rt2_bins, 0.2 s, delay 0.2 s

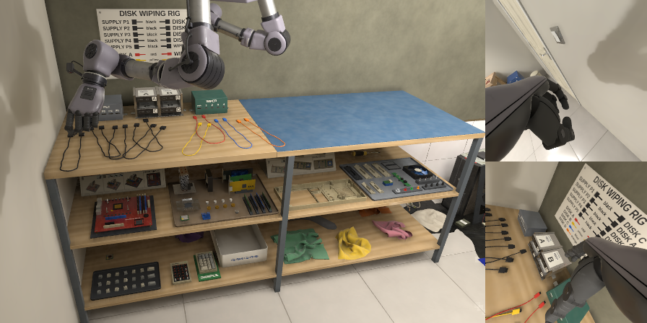R 320 -321 321, 0 0 -100, 94 -34 0, 96, tips 15 -12 123, 26 105 124, 5 106 125, -16 106 122, -40 102 103. L 259 500 286, 17 4 -98, 31 -95 1, 5, tips 15 -32 108, 22 -61 109, 5 -43 74, -11 -40 66, -27 -37 60. Base. Camera -487 1267 736, 29 -83 -47, -94 -34 3

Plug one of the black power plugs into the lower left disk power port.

0 128 128 128 128 128 128 0 128 128 128 128 128 128 128 128 128 128 128 128 128 128 128 128 128 128 128 128 128 241 128 128 128 128 128 128 128 128 128 128 128 128 128 128 128 130 119 119
